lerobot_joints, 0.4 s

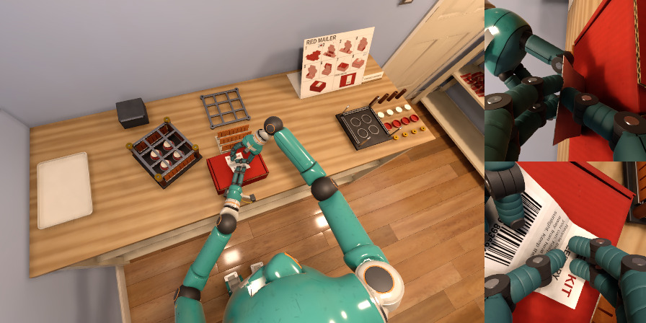R joints 69 25 -24 58 77 -92 -5, 584 -55 99, -4 59 -81, 83 47 30, 2, tips 0 -8 144, 12 11 147, -12 11 147. L joints 28 12 -35 112 -3 -41 31, 520 -54 120, 82 -55 -17, -22 -3 -98, 0, tips 0 4 144, 12 -9 146, -12 -6 146. Torso joints 482. Base. Camera 226 123 974, 35 -21 -91, -34 -94 8
{"right_j1.pos": 68.5, "right_j2.pos": 24.9, "right_j3.pos": -23.8, "right_j4.pos": 57.5, "right_j5.pos": 76.8, "right_j6.pos": -91.5, "right_j7.pos": -4.5, "right_grip.pos": 2, "right_thumb_x.pos": 0.0, "right_thumb_y.pos": -8.3, "right_thumb_z.pos": 143.8, "right_index_x.pos": 11.5, "right_index_y.pos": 11.0, "right_index_z.pos": 146.7, "right_middle_x.pos": -11.5, "right_middle_y.pos": 11.0, "right_middle_z.pos": 146.7, "left_j1.pos": 27.6, "left_j2.pos": 12.2, "left_j3.pos": -34.5, "left_j4.pos": 111.7, "left_j5.pos": -2.5, "left_j6.pos": -41.0, "left_j7.pos": 31.4, "left_grip.pos": 0, "left_thumb_x.pos": 0.0, "left_thumb_y.pos": 3.9, "left_thumb_z.pos": 144.0, "left_index_x.pos": 11.5, "left_index_y.pos": -8.7, "left_index_z.pos": 146.5, "left_middle_x.pos": -11.5, "left_middle_y.pos": -6.4, "left_middle_z.pos": 146.5, "t1.pos": 482.1, "forward.pos": 0.0, "left.pos": 0.0, "turn_left.pos": 0.0}

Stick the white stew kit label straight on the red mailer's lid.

{"right_j1.pos": 68.3, "right_j2.pos": 24.9, "right_j3.pos": -23.9, "right_j4.pos": 57.8, "right_j5.pos": 76.6, "right_j6.pos": -91.6, "right_j7.pos": -4.3, "right_grip.pos": 10, "right_thumb_x.pos": 0.0, "right_thumb_y.pos": -17.5, "right_thumb_z.pos": 146.8, "right_index_x.pos": 11.5, "right_index_y.pos": 11.4, "right_index_z.pos": 147.0, "right_middle_x.pos": -11.5, "right_middle_y.pos": 11.2, "right_middle_z.pos": 147.0, "left_j1.pos": 27.6, "left_j2.pos": 12.2, "left_j3.pos": -34.5, "left_j4.pos": 111.5, "left_j5.pos": -2.9, "left_j6.pos": -40.7, "left_j7.pos": 31.3, "left_grip.pos": 0, "left_thumb_x.pos": 0.0, "left_thumb_y.pos": 6.0, "left_thumb_z.pos": 144.0, "left_index_x.pos": 11.5, "left_index_y.pos": -9.9, "left_index_z.pos": 146.5, "left_middle_x.pos": -11.5, "left_middle_y.pos": -8.6, "left_middle_z.pos": 146.5, "t1.pos": 481.3, "forward.pos": 0.1, "left.pos": 0.1, "turn_left.pos": 0.0}
